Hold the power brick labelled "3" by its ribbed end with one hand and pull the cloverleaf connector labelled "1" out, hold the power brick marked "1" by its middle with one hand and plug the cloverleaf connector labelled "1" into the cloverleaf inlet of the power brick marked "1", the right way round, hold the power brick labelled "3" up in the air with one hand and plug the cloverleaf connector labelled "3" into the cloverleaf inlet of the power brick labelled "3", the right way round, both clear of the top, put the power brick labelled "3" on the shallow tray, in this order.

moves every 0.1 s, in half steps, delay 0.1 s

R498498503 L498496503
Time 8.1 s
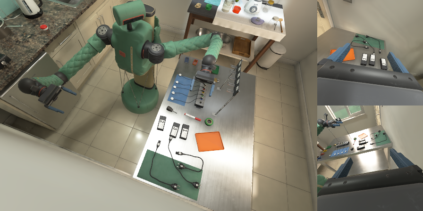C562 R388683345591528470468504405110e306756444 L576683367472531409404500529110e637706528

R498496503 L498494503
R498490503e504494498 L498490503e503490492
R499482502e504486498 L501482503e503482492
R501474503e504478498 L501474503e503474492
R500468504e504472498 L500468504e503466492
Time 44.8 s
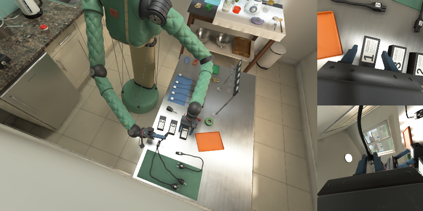C562 R524720308592471472533594510020e403709426 L563753325485587452404500529071e613713471

L501512503
L499504502
hold
L498498503
L500498504500500500460
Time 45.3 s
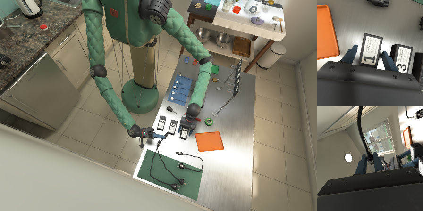C562 R524720308592471472533594510020e403709426 L563758326485587452404500529071e612714472

L501496503500500500460
L499496502500500500460
L499496502500500500460
L498496503500500500460
L500496504500500500490
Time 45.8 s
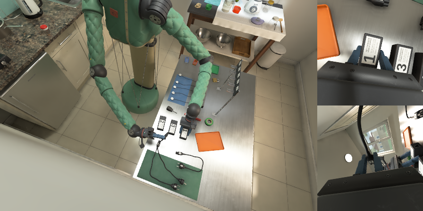C562 R524720308592471472533594510020e403709426 L563758326485587452404500529050e612714472

L500496504500500500490
L499496502500500500490
L499496502
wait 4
L498474503
L498452503502500501500
L491432504508502510500
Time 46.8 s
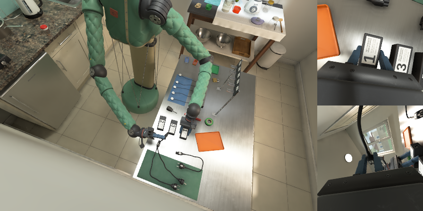C562 R524720308592471472533594510020e403709426 L563756326485587453404500529050e612713472

L482428506516504520500
L480438506522504525500
L477456507524504529500
L477464507526504530500
L477466507524506529500
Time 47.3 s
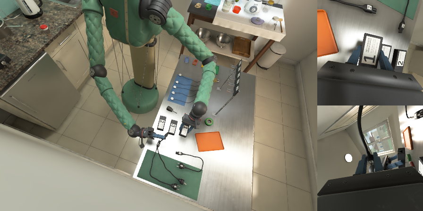C562 R524720308592471472533594510020e403709426 L559742327468589467407478530050e615708465

L477466507524506529500
L477466507524504529500
L477464507526504530500
L479464508526504530500
L480464506524504529500
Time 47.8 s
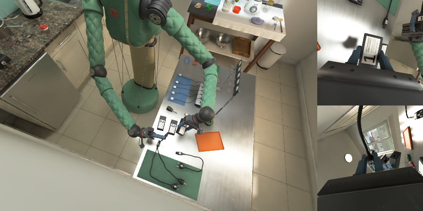C562 R524720308592471472533594510020e403709426 L553734328444582489418448525050e614708456

L477464507524506529500e475514456
L477464507524506529500
L477464507524504529500
L480462506524504529500
L480460506524504529500
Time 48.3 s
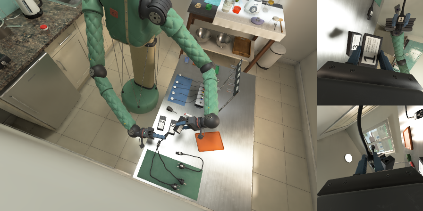C562 R524720308592471472533594510020e403709426 L547726329424565509436424513050e609710448

L481460504524504529500
L481462504524504529500e484500462
L479466503522504528500e499484464
L478470498518504523500e494490464
L476482490514502516500
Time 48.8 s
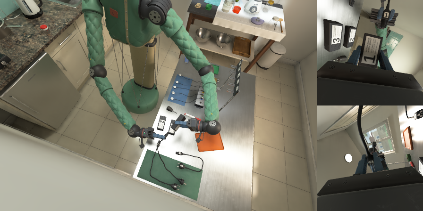C562 R524720308592471472533594510020e403709426 L542717329411539524459409496050e607711442

L475492484508502510500
L482496487504500505500
L490498496
hold
hold
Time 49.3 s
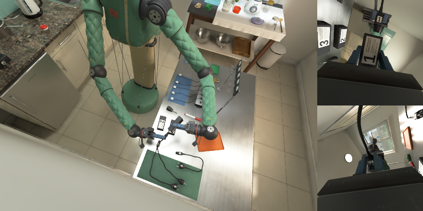C562 R524720307592471472533594511020e403709426 L537715326408529528467406490050e604712437

hold
hold
hold
hold
hold
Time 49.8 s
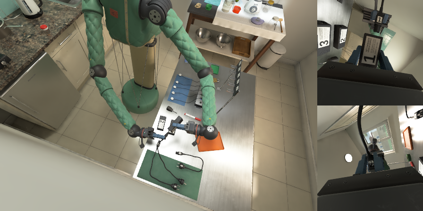C562 R524720308592471472533594510020e403709426 L537715326408529528467406490050e603712437

hold
hold
hold
hold
hold
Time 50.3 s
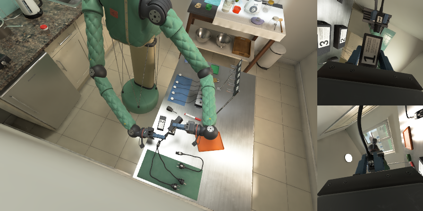C562 R524720308592471472533594510020e403709426 L537715326408529528467406490050e604712437

hold
hold
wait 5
R498492511498502499500
R499488516497504498500
R501488517497504498500
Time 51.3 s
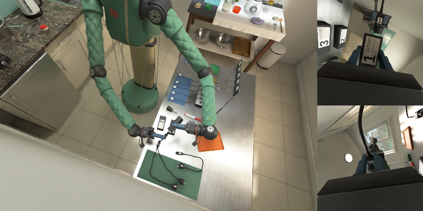C562 R524720309591471472533594510020e402709426 L537715326408529528467406490050e604712437

R506488513
R505492510
R505492510
R505492510
R505492510
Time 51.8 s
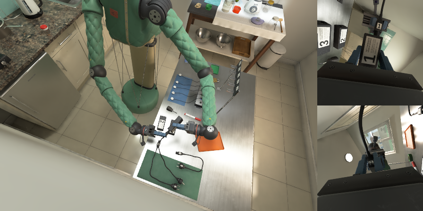C562 R526718311591470471534594508020e401712428 L537715326408529528467406490050e603712437

hold
hold
hold
hold
R505492510
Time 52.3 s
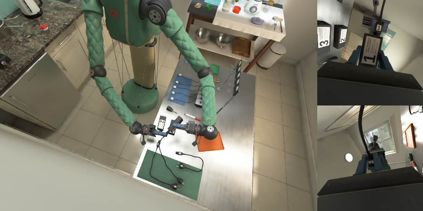C562 R526718312591470471534594508020e401712429 L537715326409529528467406490050e604712437

R513490517
R517488522
R520486524
R520486524
R521486523
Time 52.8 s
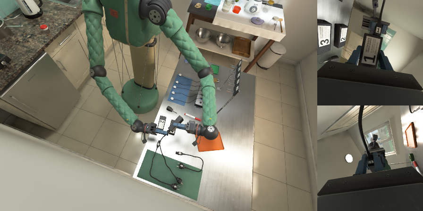C562 R528717314590470469534594508020e400714430 L538715327409529529467406490050e604711437

hold
L490498496500496500500
R506492509 L490498496
R497496501
R493498496
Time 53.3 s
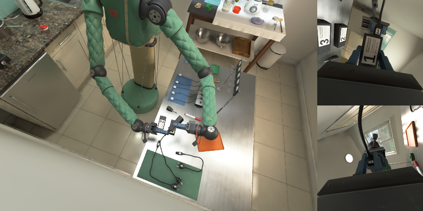C562 R528717314590470469534594509020e401714430 L538715327409529529467406490050e604711436

R492500495
hold
R494498499
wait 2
R496498500499502502524
hold
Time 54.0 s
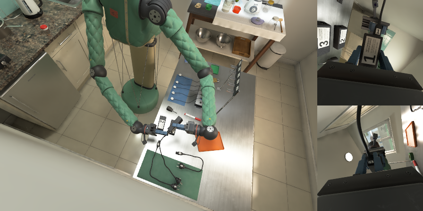C562 R528717313591470472534594508020e402713429 L537715326408529527467406489050e603712437

hold
hold
hold
hold
R489498507
R474504512
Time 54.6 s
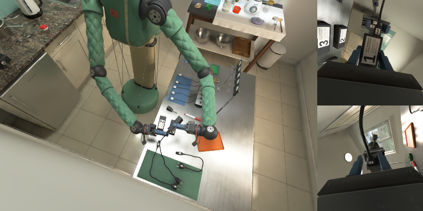C562 R527718312591470471533594508044e401713429 L537715326408529528467406489050e603712437

R455510515 L501498503497500498500
R443514519 L505504503490502494500
R452510517502500501500 L513510506484502488500
R472506506506500506500 L519516507477502481500
R489502498510500514500 L523522505472502478500
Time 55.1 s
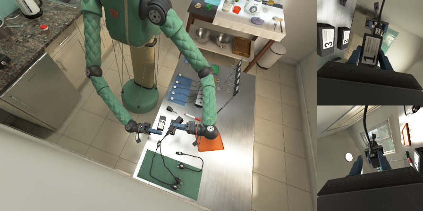C562 R517721316591471471533594509044e391717432 L538717326410535527463407496050e605710437

R493504493515502521500 L526524504471502475500
R489508488517502525500 L523524505471502475500
R486506489519502526500 L523522505471504475500e511490509
R486504489521504527500 L524522503470504476500e509492513
R483506489520504529500 L526524504471502475500e512490515
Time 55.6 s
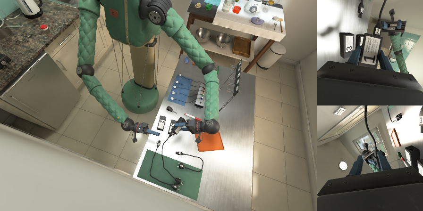C562 R514724313594492467516596522044e379706425 L545724327421560516444420520050e611706442

R488506493520502529500 L526524504471502475500
R485508490521502527500 L526522504470502476500
R486506492521502527500 L526524504470502476500
R485508490520502529500 L526526504471502475500
R484506492520502529500 L524524503473502476500
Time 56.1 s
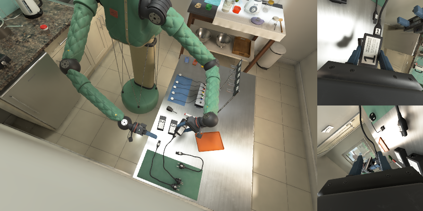C562 R511726310591522465493591540044e370678412 L552732327437578498429443541050e616704451

R482506491520502529500 L525526501470502476500
R484506492520502529500 L525526501470504476500
R484508492520502529500 L524528503471504475500
R484506492520504529500 L524530503471502475500e496514528
R483504494519504526500 L524534503472502478500
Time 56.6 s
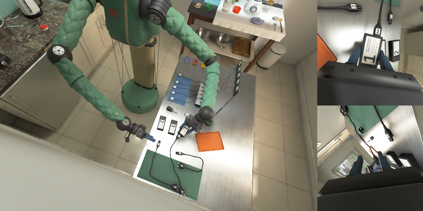C562 R506729307581550470473578556044e378644401 L559741326456587477421474555050e618703461

R483502494517502525500 L521538504477502481500
R484502495517502522500e576460496 L514544504482502484500e492508505
R489502498513502517500e560486498 L508544503487502490500e485520509
R489502498509502513500e546500498 L503542502492500495500e482524503
R492500502506500509500e536510499 L500530504
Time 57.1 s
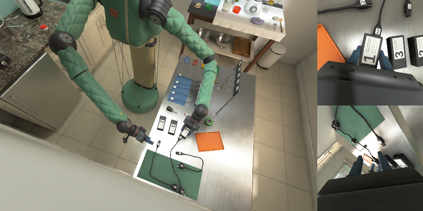C562 R502731304569569477461562568044e392625398 L564753326469587461420498559050e617707469

L500512504
R498498503501500503500 L500500504
hold
L499496502
R500496504
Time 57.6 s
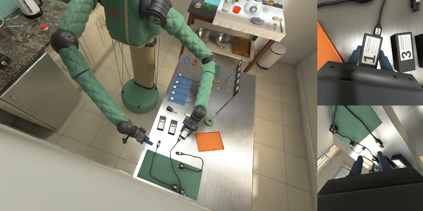C562 R502732304565573479458558570044e395623398 L564758326470587460419500559050e615709471

hold
L499496502500500500514
hold
hold
hold
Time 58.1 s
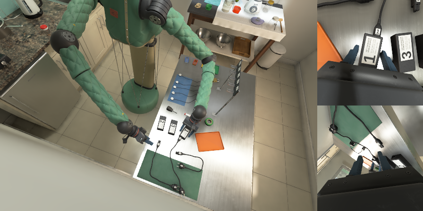C562 R502732304565573479458558570044e395623398 L564758326470587460419500559064e616709470

L500486504
L500468504
L490444501
L474426493500498500500
L448434484500492500476
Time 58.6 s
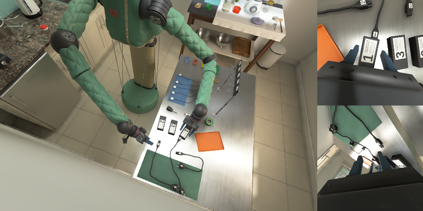C562 R502732304565573479458558570044e395623398 L563750326470587460419500559064e617708470

L421464476500488500500
L403488470500486500500e462530432
R497496501 L401494469500486500500
L401494469500486500500
R500496504 L403494470498486499500
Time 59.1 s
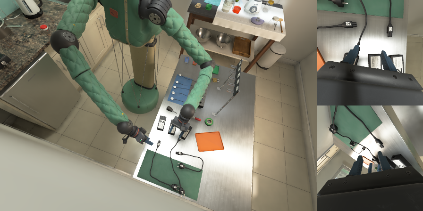C562 R502732304565573479458558570044e396623398 L541744318475587457413500549064e611711456

L405496474497486501500
L418502477499488502500
L438510482500490500500e444538458
L461520490
L478522498
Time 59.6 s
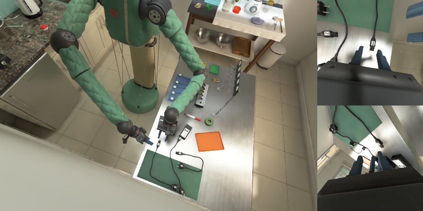C562 R502732304565573479458558570044e396623398 L520746312481587454408500539040e598720443

L493512503
L501502503
L501498503
hold
R498496503
L499496502
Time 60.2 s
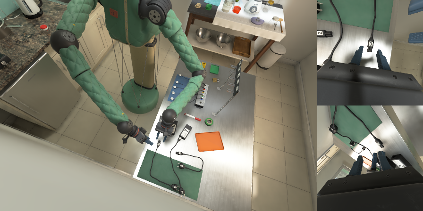C562 R502732304565573479458558570044e396623398 L518749311481587454408500539040e596722442

L499506502500498500500
L496524502500496500500
L495536504500494500500
L496536502498494499500
L496528502
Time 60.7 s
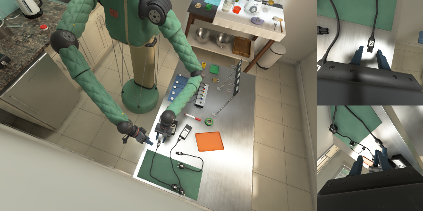C562 R502732304565573479458558570044e396623398 L518755311482587454407500536040e594724443

L496516502500498500500
L498504503
hold
L501496503500500500460
hold
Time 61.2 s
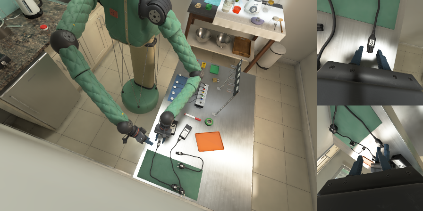C562 R502732304565573479458558570044e396623398 L517758311483587453406500535040e592726445

hold
hold
hold
hold
L499476502498502499500
Re510530499 L501458503497504498500
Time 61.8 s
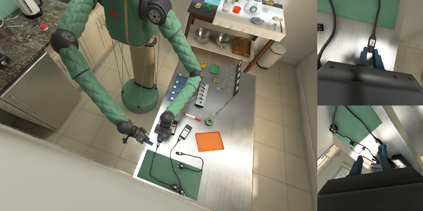C562 R502732304565573479458558570044e396623398 L518758311483587454406500535017e592726444

R503496507 L504452505491512492500
R506496509e513530499 L507458504487520487500
R511496512e513530499 L510466504485524483500
R513498513e514530500 L511476505485526483500
R518496516e520526498 L510480504483526482500
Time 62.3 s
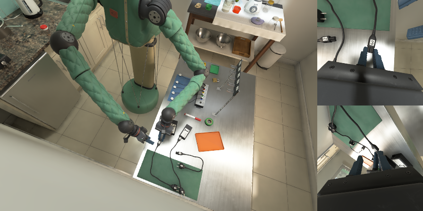C562 R503732305565573479458558570044e395624398 L519749311484584448413513548017e599719443

R522496518e522526499 L511480505482526484500e512482496
R523496519e522526499 L510482506482526484500e524466503
R522496518e522526499 L508482505483526485500e531456496
R520494517e522526499 L510480504485526483500e515474495
R522498518e522528499 L510482504485526483500e528464496
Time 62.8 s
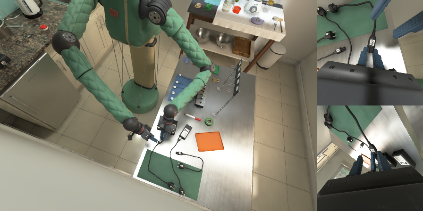C562 R510732309565573479458558570044e396624398 L522744312483577439431534564017e609710445

R518496516e521526501 L508482505483524482500e533452492
R517496515e519526500 L508482505485524483500
R515496514e519528500 L506484506487522487500
R513494513e516526501 L507484504487518490500
R510494511e513526501 L505486503491512492500
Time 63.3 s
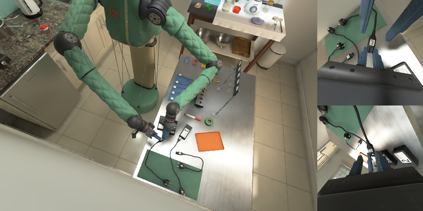C562 R515732312565573479458557570044e398625398 L525741312479571433452552570017e617699446

R508498510e514534500 L501494506494508494500
R507496507e513530501 L500494504496506495500
R504496505e512532500
Re512528500
R500496504
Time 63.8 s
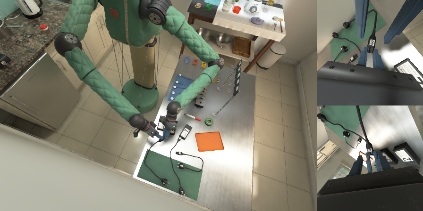C562 R517732313565573479458558570044e398627398 L525740312479569431458557571017e620695446

hold
hold
R501512494e519554500
R507526485e525580501
R509534482e527592505 L499496502
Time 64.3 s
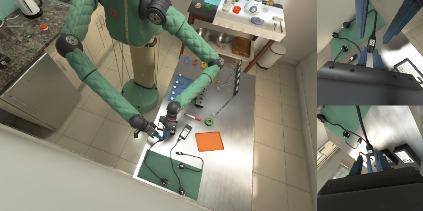C562 R517734312565573479458557570044e398629398 L525740313479569431458557571017e620695446

R509530482e528590508
R505520489499500502500e526574507
R502506497
hold
hold
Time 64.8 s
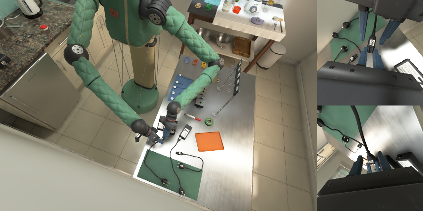C562 R519740308565573479458557570044e400642399 L525740312479569431458557571017e620695446

hold
R500496504500500500460
R500496504500500500460
R500496504500500500460
R501494503500500500475
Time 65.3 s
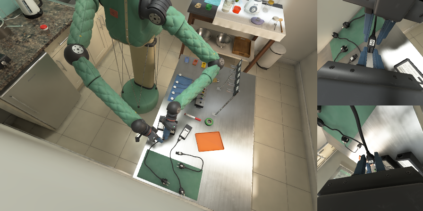C562 R519740308565573479458557570020e400643399 L525740312478569431458557571017e620695446

hold
hold
R498496503
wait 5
L500496504500500500527
hold
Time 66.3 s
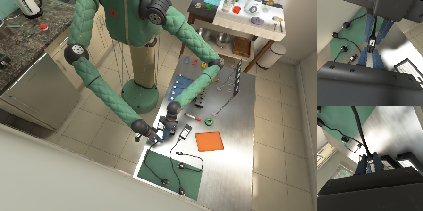C562 R519740308565573480458557570020e401643399 L525740312478569431458557571017e620695446

hold
L499496502
L508496510
L524494522
L536492532502494504500
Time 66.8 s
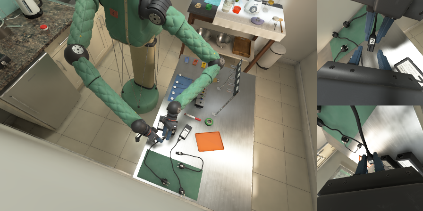C562 R519740308565573480458557570020e401643399 L527740313479570431458557571044e620695447

R500494504 L542494538508484510500
R497494505 L536498537512478515526
R495492504500498500500 L524502529515474517500
R491488504502496501500 L511502521515472517500
R487486506502494501500 L507502516515470517500
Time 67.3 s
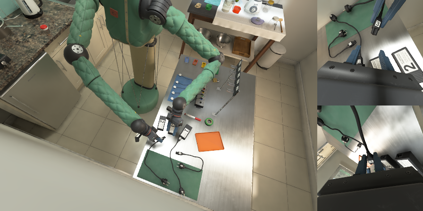C562 R519739309565574480457557570020e400643399 L536740321482574435440544567065e623695457

R483482508503492502500 L507502516514470518500
R480478509503492502500 L507504519515472517500
R480474509504490505500 L507504519517472518500e480526497
R480476509504490505500 L506502518515472517500
R481478507502490504500 L507502519515472517500
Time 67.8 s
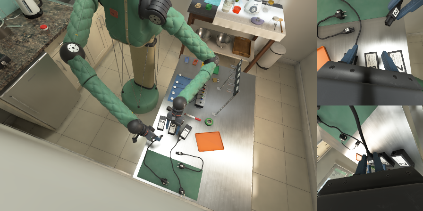C562 R514735310564576488450553568020e396641399 L538741325486581442418523553070e617705461

R481480507503492502500 L507504519515472517500
R482480506503494502500 L506504518515472517500
R484484507503494502500 L505504515514474516500
R487486506501494503500 L504508512510480514500
R490488505501496503500 L503516511506486509500
